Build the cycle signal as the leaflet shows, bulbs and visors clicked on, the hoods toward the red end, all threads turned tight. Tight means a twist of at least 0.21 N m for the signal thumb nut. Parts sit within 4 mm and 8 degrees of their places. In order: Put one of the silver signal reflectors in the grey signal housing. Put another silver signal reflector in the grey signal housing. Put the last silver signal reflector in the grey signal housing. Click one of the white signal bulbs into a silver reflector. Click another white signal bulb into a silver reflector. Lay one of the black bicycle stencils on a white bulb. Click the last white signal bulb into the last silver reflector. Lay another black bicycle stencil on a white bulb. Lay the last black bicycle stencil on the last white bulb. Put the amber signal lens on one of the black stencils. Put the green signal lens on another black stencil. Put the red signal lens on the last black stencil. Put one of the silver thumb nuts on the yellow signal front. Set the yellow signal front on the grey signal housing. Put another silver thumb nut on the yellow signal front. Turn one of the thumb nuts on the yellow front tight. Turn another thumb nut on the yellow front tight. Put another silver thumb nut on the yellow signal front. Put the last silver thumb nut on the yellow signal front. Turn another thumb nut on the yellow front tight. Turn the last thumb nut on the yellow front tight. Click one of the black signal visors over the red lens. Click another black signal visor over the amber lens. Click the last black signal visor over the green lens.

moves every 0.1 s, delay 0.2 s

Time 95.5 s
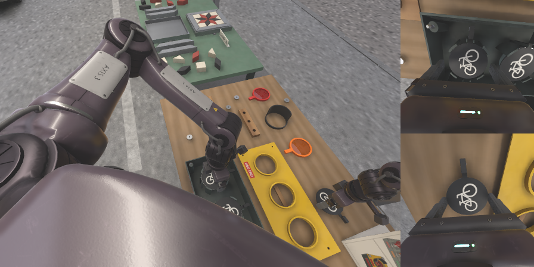C558 R623677283500600500409500459099e620568220 L511661307499600500527500404110e454551339

R448485498500456500500 L462490537
R448488498499456500500e499495514 L465492535
R449489497499455500500e498495518 L470492530e462499491
R450489497500455501500e496497519 L481495519e477503492
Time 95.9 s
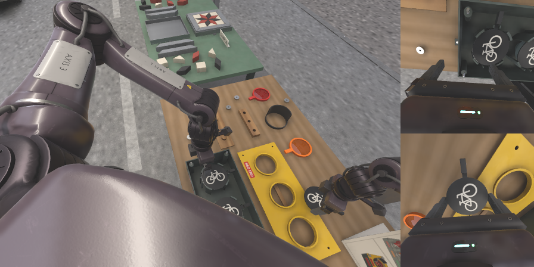C558 R602669283501600500453500412099e621564221 L497655322501600500527500404110e434545337

R450489496500455501500e495497522 L493498506
R450489496500456500500
R450489497500456500500
R449489497499455501500
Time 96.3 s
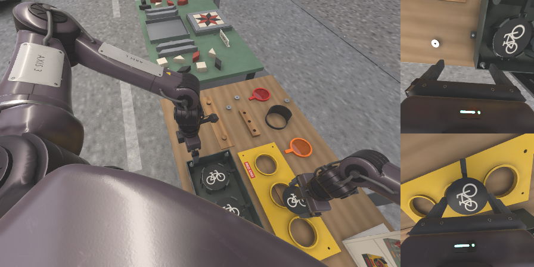C558 R580664282501600500522500402099e619563231 L490653329500600500527500404110e427546335

R449489497500455501500
R449489497500456500500
R449489497500456500500e473489546
R453489497500459501500e471482544
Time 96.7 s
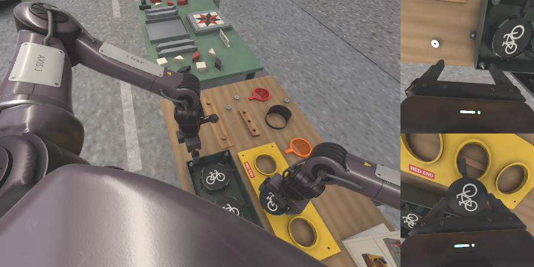C558 R557660281500600500579500439099e612564246 L490653329500600500527500404110e427546335

R458490497500463501500
R474494497500477500500
R491498498500492500500
hold
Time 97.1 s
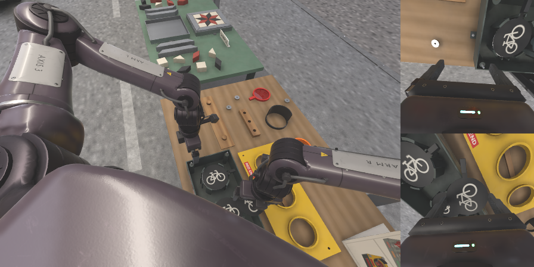C558 R538655281500600500600500495099e602559262 L491653329500600500527500404110e427546335

hold
L500499499
R500499499
hold
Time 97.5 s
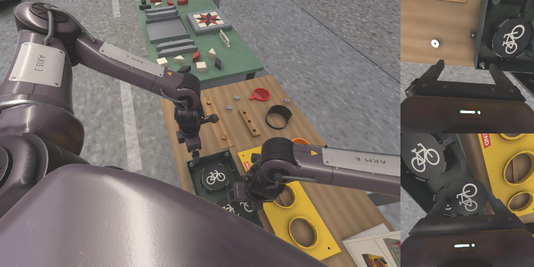C558 R537655281500600500600500498099e601559262 L491653329500600500527500404110e427546335

R501499499
hold
hold
hold
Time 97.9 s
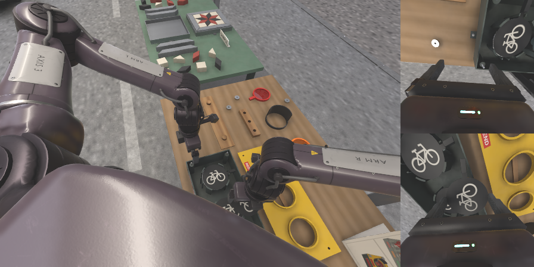C558 R537655281500600500600500497099e602559262 L490653329500600500527500404110e427546335

B500500499
B500502494
B499505486
B499507478
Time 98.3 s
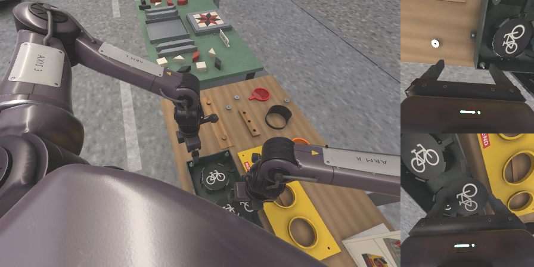C558 R537655281500600500600500497099e602559262 L490653329500600500527500404110e427546335

B499509470
B498512463
B498514455
B498516449
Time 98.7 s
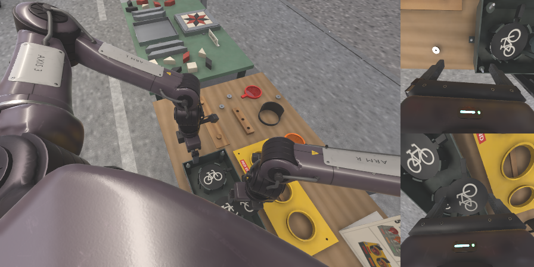C558 R537655281500600500600500497099e602559262 L490653329500600500527500404110e427546335

B498518443
B498520438
B498522433
B498523428
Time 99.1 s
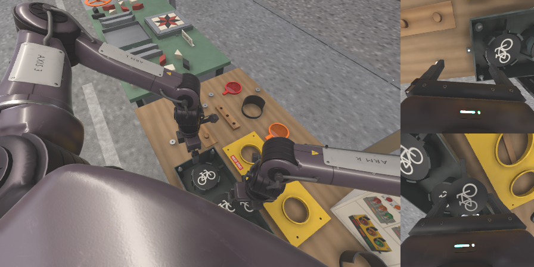C558 R537655281500600500600500497099e602559262 L490653329500600500527500404110e427546335

B498523425
B498524423
B498525421
B498526420
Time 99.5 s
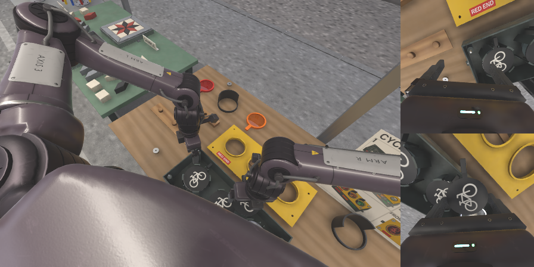C558 R537655281500600500600500497099e602559262 L490653329500600500527500404110e427546335

B497526420
B497525420
B498525422
B498524425
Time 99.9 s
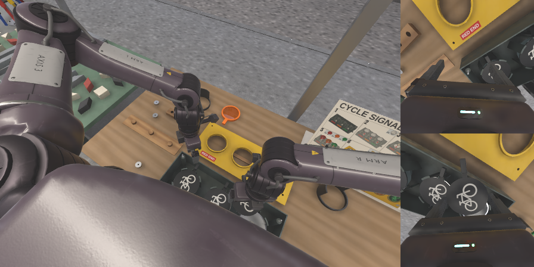C558 R537655281500600500600500497099e602559262 L491653329500600500527500404110e427546335

B498523427
B498522430
B498520435
B498518441
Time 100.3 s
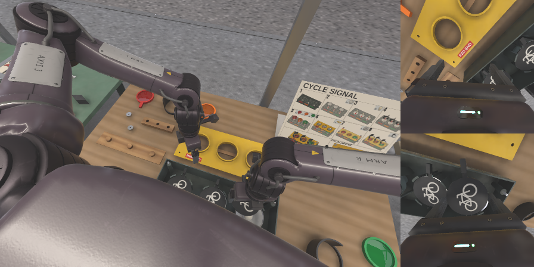C558 R537655281500600500600500497099e602559262 L490653329500600500527500404110e427546335

B498517447
B498515453
B498513460
B499511467
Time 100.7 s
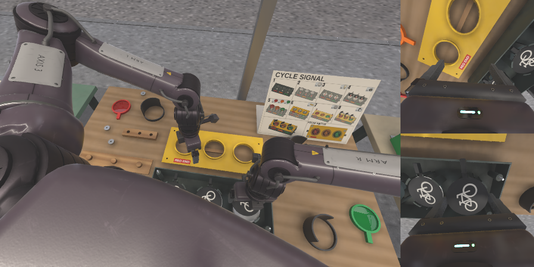C558 R537655281500600500600500497099e602559262 L490653329500600500527500404110e427546335

B499508475
B499505483
B499503490
hold
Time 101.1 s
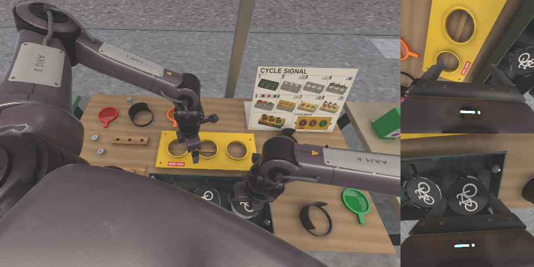C558 R537655281500600499600500497099e602559261 L491653329500600500527500404110e427546335

hold
hold
hold
R501509499 L493504517500490500500
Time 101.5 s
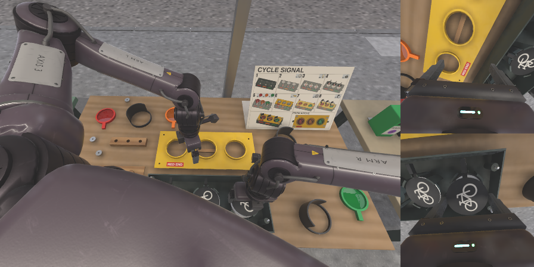C558 R537655281500600500600500497099e602559262 L490653329500600500527500404110e427546335

R501518499500501500500 L486510536500479500500
R500519499501501500500 L481513546500474500500
R500514500 L480513550500472500500
R500507499 L480513551500471500500
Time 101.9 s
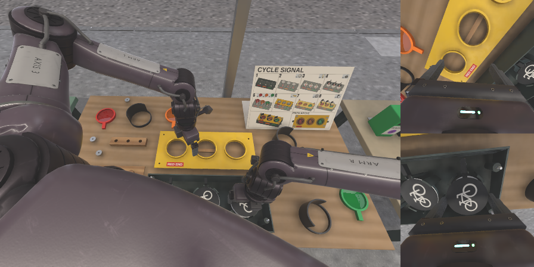C558 R537661281500600500600500496099e601562262 L485657343500600500551500414110e423548334

L480513551501471500500
R501500498 L480513550501472500500
L480513549501472500500
L480513550501471501500
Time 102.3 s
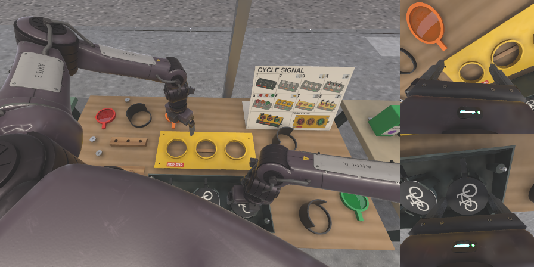C558 R537663281500600500600500496099e601563261 L477664367500600500584499445110e424552334

L481513550500472501500
L482511546500474500500
L484509539501477500500
L491505522502487500500
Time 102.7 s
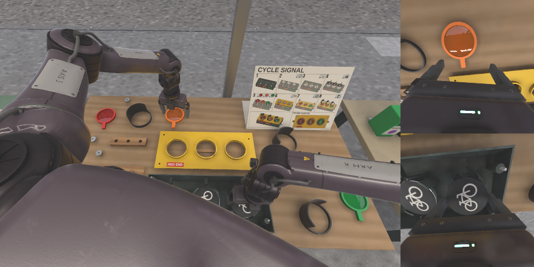C558 R537663280500600500600500496099e601563261 L468670389500600499599500485110e435560336

L497500506
hold
hold
hold
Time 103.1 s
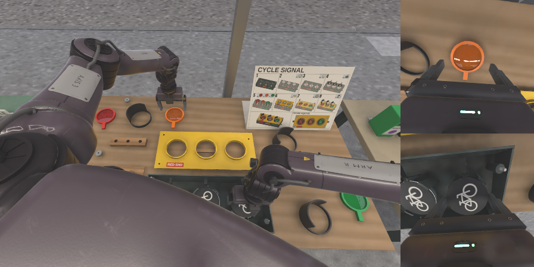C558 R537663280500600500600500496099e601563261 L466672395500600500600500497110e439562336

hold
L502498498
R501500499 L502498497
hold
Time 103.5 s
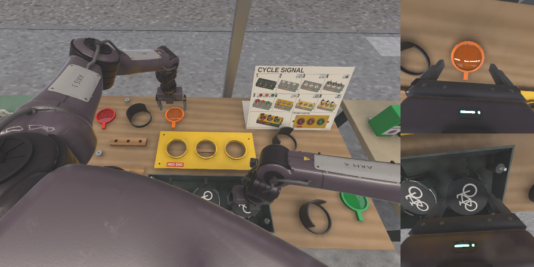C558 R537663280500600500600500496099e601563261 L466672395500600500600500497110e439562336

hold
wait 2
R500500499500501500500
R500502499
R500504499
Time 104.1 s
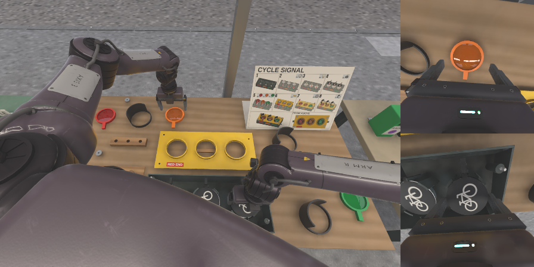C558 R537664281500600500600500496099e601564261 L466671395500600500600500497110e439562336

R500504499
R500504498
R500505498
R500505499
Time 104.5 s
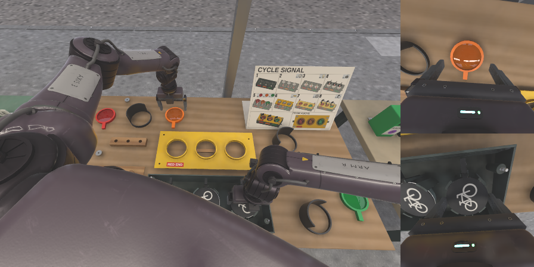C558 R537665281500600500600500495099e601565261 L466671395500600500600500497110e439562336

R501505499
R501503499
R500499499
hold
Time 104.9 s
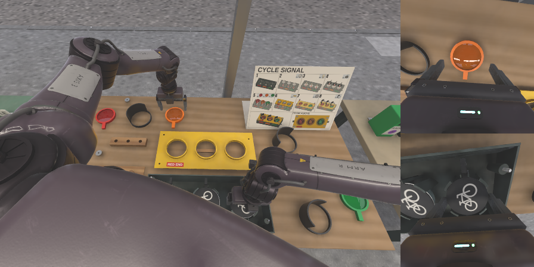C558 R537667281500600500600500496099e601566261 L466671395500600500600500497110e439562336

hold
R501500498
hold
hold
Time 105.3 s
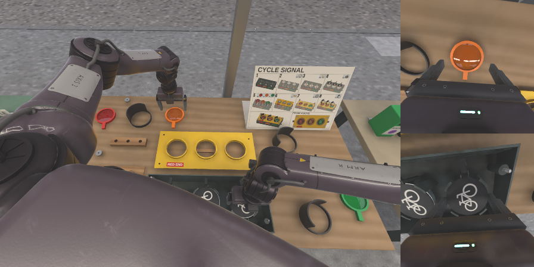C558 R537667281500600500600500495099e601566261 L466672395500600500600500497110e439562336

R500499498500500500511
hold
hold
R501500499
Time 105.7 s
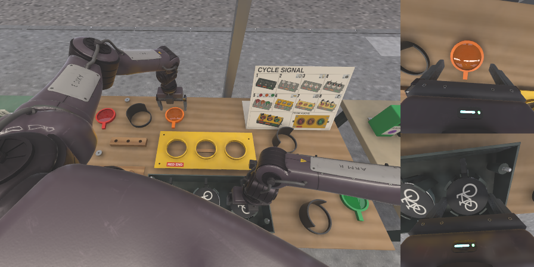C558 R537667281500600500600500495099e601566261 L466671395500600500600500497110e439562336

hold
hold
R502494499 L500506498
R505483499 L500523498
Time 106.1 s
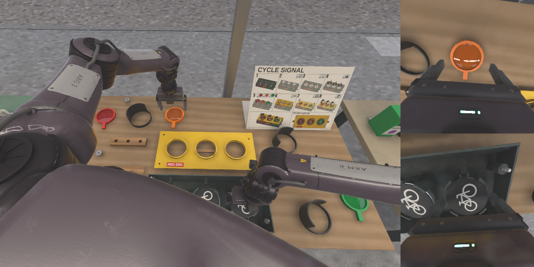C558 R537667281500600500600500495110e601566261 L466671395500600500600500497110e439562336

R517479500 L500531498
R536485501500501500500 L500526498500501500500
R549492502500502500500 L500515498500501500484
R554498501 L501505497
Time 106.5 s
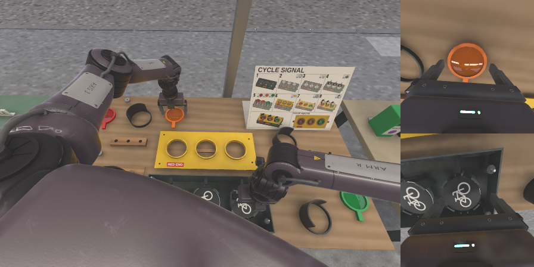C558 R546660281500600500600500495110e608560255 L466683395500600500600500496110e446571335

R554501501500501500500
R554502502500502500500
R553502502500502500500e514489471
R554502503500502500500
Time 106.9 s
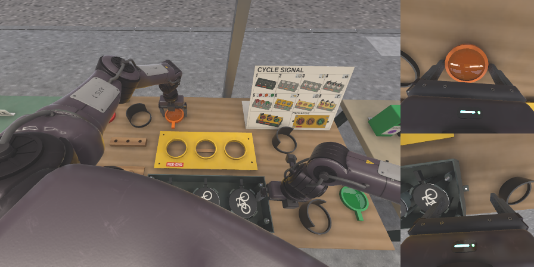C558 R569660282500600500600500492110e617555238 L466685395500600500600500496100e447572335

R554502503
R554503502500501500500 L500499498500500500493
R554502502500502500500 L500499498500500500504
R554502502
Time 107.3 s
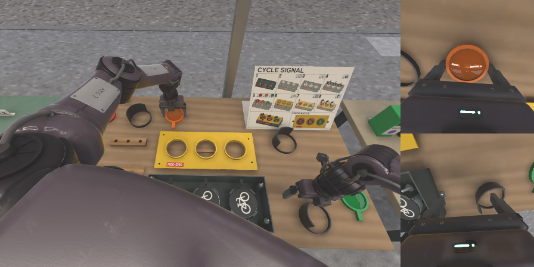C558 R594662283499600500600501490110e622552227 L466685395500600500600500496099e447573335

R554502503500502499500
R553501503
R553501503501502500500
R553502502
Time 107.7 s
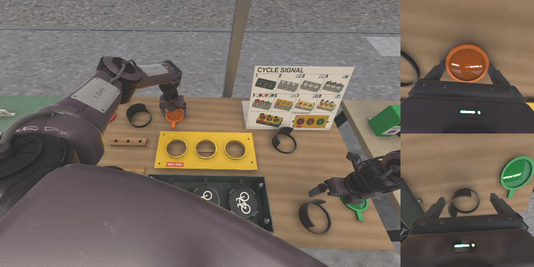C558 R618663284500600499599500487110e622552223 L466685395500600500600500496099e447573335

R553503502500501499500e497502516
R553504502500502499500e495502522
R547508503e493510523
R533519501
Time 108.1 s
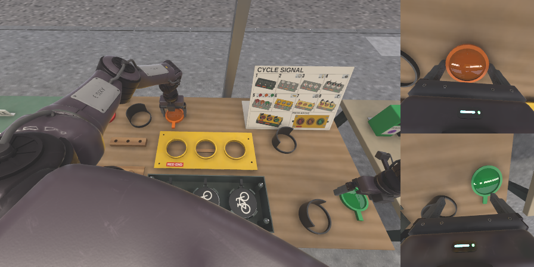C558 R642664285499600500599501485110e621552227 L466684395500600500600500496099e447572335

R518522500
R507512499
hold
hold
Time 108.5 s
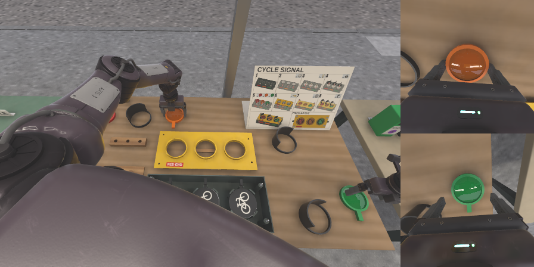C558 R652672286499600500599501484110e619558233 L466684395500600500600500496099e446572334

hold
hold
L499499498
R498499499500501500500 L498499497
hold
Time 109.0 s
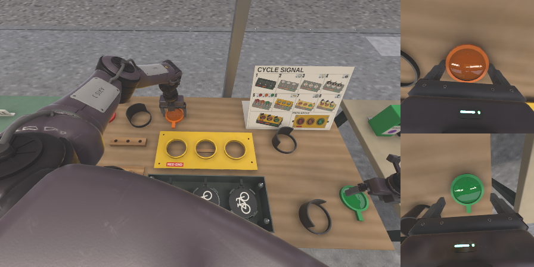C558 R653672286500600500599500484110e619558233 L466684395500600500600500496099e447572335

hold
L498499498
hold
R499501499 L499498498
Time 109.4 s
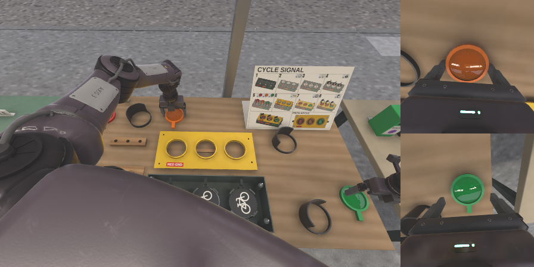C558 R652672286500600500599500483110e619558233 L466684395500600500600500496099e446572335

R499514499 L499489498
R499529499500499500500 L499478496
R499530499 L503469485
R499521499500500499484 L509464471
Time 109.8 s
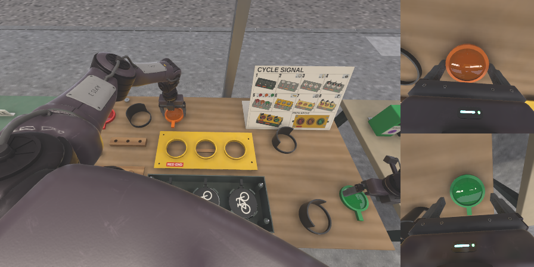C558 R652679286499600500599500484110e617563236 L466680394500600500600500496099e442568335

R499509499 L513468460
R499502498 L515478451
L517486447
L519490448
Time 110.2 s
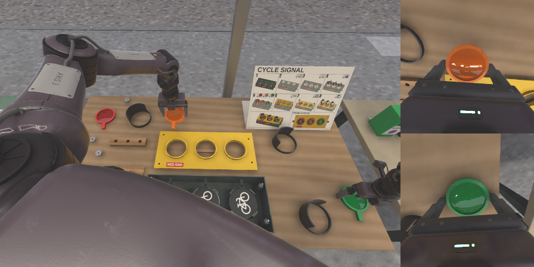C558 R653685286500600500599500484110e615568239 L471667378500600501600500496099e425558333

L519492448
L518493447
R499499499 L518493447
R499499499500499500493 L517493447
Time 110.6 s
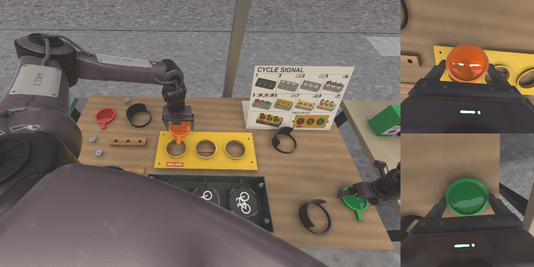C558 R653685286500600500599500484099e615568239 L479663355500600500600500496099e418557331

R499499499500499500504 L517493447
L518493447
L518493448e518503507
L518492448
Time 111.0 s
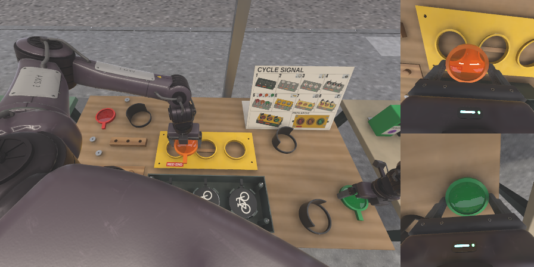C558 R653685286500600500599500485099e615568240 L486660332500600500600500496099e419559331

L517492448
L517493447500500500500
L518494447e543507510
L518495448e557497510
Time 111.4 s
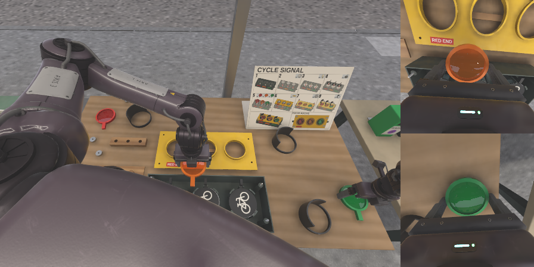C558 R653685286500600500599500485099e614568240 L494657308500600500600500496099e430562335

L517499449e563496506
L516505451e561504499
L510513466e544505496
L503519485e522506495
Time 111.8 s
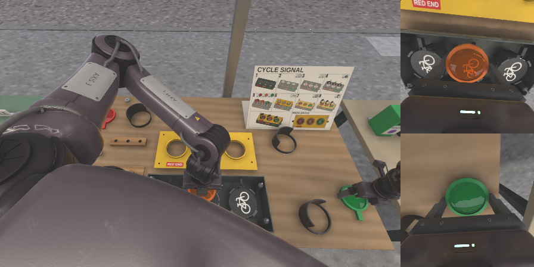C558 R652685286500600500599500485099e614568240 L501657286500600501600500496099e457563337

L500514496
hold
R498499499
hold
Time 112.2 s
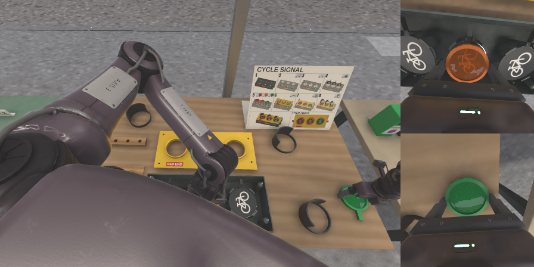C558 R652685287500600500599500485099e614568240 L502663282500600500600500496099e462565336

hold
hold
L499500501
hold
hold
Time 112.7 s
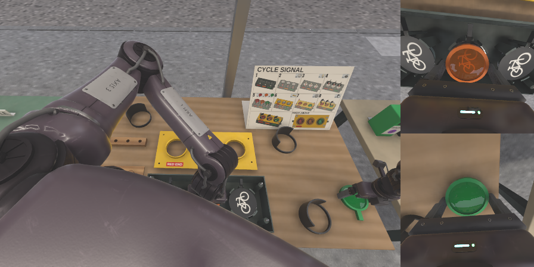C558 R652685286500600500599500485099e614568240 L503663282500600500600500496099e462565336

L499499500
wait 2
L499500500
hold
L498502500
L498504500
L499505500
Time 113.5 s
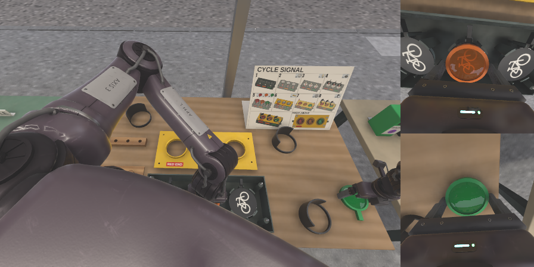C558 R652685286500600500599500485099e614568240 L503663282500600500600500496099e462565336

L499505499
L499505499
L499504499
L499499499
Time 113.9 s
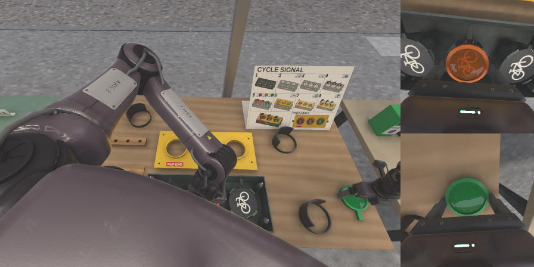C558 R652685286500600500599500485099e614568240 L503666283500600500600500496099e462566336

hold
hold
hold
hold
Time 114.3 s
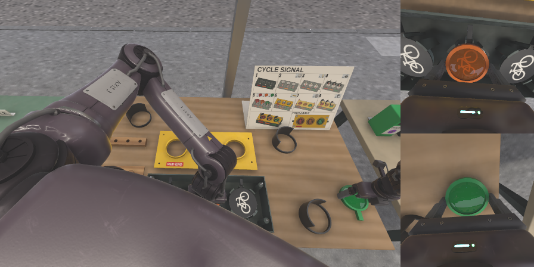C558 R652685286500600500599500485099e614568240 L503666282500600500600500496099e462566336

hold
L499500500500500500511
hold
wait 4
R498496499 L498497499
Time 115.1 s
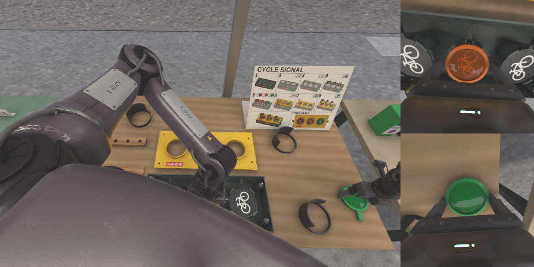C558 R652685286500600500599500485099e614568240 L503666283500600500600500496110e462566336

R496485499 L497485500
R491472498500499500500 L494474504
R477466496500497500500 L480473516500498500500
R462467494500495500500 L465480528500497500500
R452472493500494500500 L457491534500496500500
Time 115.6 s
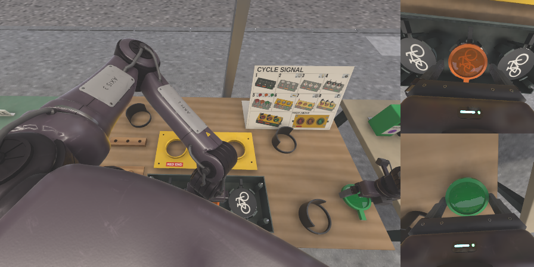C558 R649677286500600500599500486099e618559232 L500658284500600500600500496110e454560338

R448477493500494500500 L454500537500496500500
R448481493500494501500 L455504538500496500500
R449482492499494501500 L457505537500495500500
R449482492499494500500 L456505537500495500500
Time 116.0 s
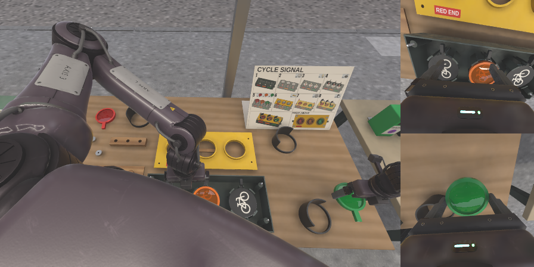C558 R629665284501600500600499495099e623552222 L483655300500600500600500502110e422553333

R449482492500493500500e501491500 L455504538501496500500
R449482491500493501500 L454505537501496501500
R450482492500494501500 L455505537500496501500
R454484494500494501500 L456505537500496500500
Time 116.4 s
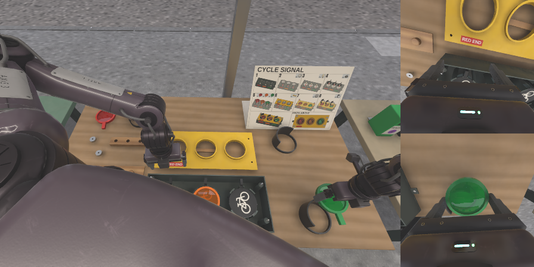C558 R607657281501600500600499505099e623548220 L464657318500600500600500509110e397551317

R462487494499495500500 L457504538501496500500
R478492496 L457504537500495500500
R493497499500499500500 L457504537500495500500
L457504536501496501500
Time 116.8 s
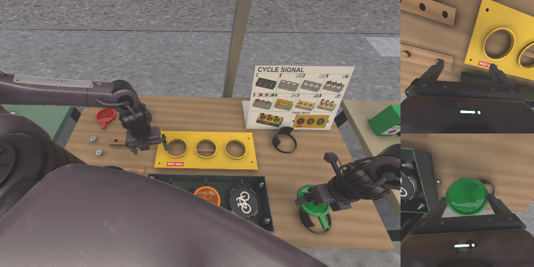C558 R589651279501600500599499513099e623547224 L445659335500600500599500516110e388551306

L457504536501496501500
L457504536500496500500
L457504536500496500500
L461503534501496500500
